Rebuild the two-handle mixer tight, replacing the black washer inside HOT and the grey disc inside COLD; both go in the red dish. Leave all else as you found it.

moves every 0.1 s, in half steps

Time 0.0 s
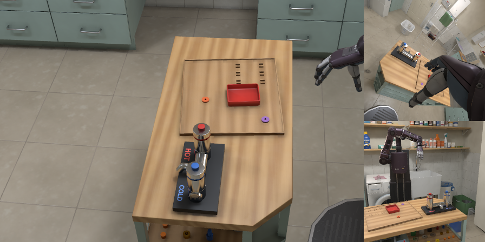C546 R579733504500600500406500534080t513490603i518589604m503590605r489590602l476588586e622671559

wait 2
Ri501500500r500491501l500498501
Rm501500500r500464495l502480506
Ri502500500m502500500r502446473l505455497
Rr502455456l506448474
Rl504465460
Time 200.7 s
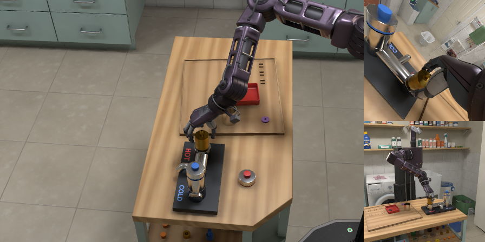C546 R494806531501600501402501481051t513507605i520571605m505571606r492534555l482534549e544726586

R500498500498418502500
R498498500498444500500
R500498498500456500500
R502498498500460500500
R502500498500460500500e493480489
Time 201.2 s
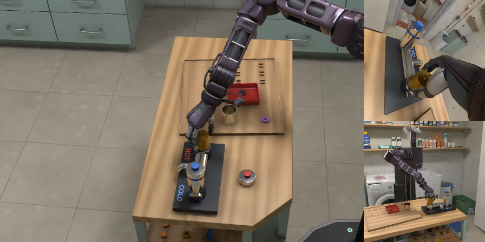C546 R494805531500600500425501433051t513507605i520571605m505571606r492534555l482534549e546722588

R500498500500460500500
R500500498500456500500
R502498498500452500500
R504500498500450500500
R504498499500448500500
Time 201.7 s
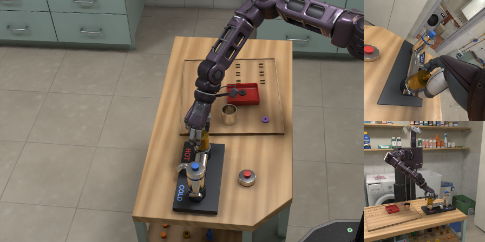C546 R493805532500600501455501411051t513507605i520571605m505571606r492534555l482534549e546727589

R504498498500440500500e497552492
R504498498500416500500
R504500499500392500500
R501498496498378500500e448524412
R501498494498390500500
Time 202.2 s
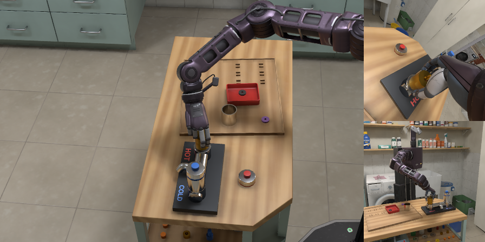C546 R494806532500600500529500404051t513507605i520571605m505571606r492534555l482534549e540738579

R501496496500430500500
hold
hold
R502498502500500502500
hold
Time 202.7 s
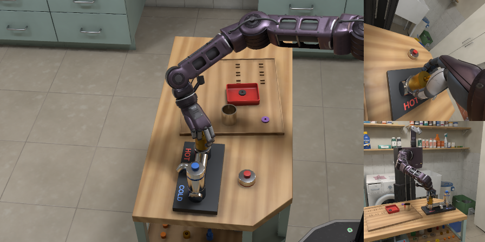C546 R494805532500600500556500417051t513507605i520571605m505571606r492534555l482534549e536739571

hold
Rt500501500i500497500m501497500l501499501
Rt500504500i500495500m501495500
R502498498i500495500m500495500
Ri500495500m500495499
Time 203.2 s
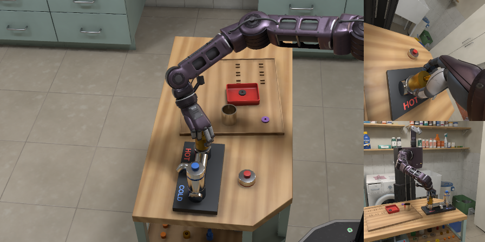C546 R494805531500600500556500417044t513510605i520567605m506567606r492534555l482533550e536739571

Rt500504499i500495500m500494499
Rt500504500i500495500m500495500
Rt500504500i500495500m500498500
Rt500502500i499499500
Rt501518497i499492499m500492498r500500499l500500499
Rt503531490i498485496m499485495r500500497l500500498
Rt504537486i498481494m499482493
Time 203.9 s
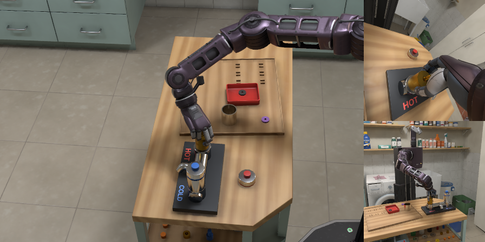C546 R493805531500600500556500417034t512516604i520562605m505562605r492534554l482533549e536739571

R504500499502534500500i498481494l501500498e512488531
R504500499502580500500t504537486i498478494m500480493r500500498l501501498
R506498499500614500500r500500498
R504498499500624500500t505537485i497479494r500500498l500500498e553470586
R504498499498606500500
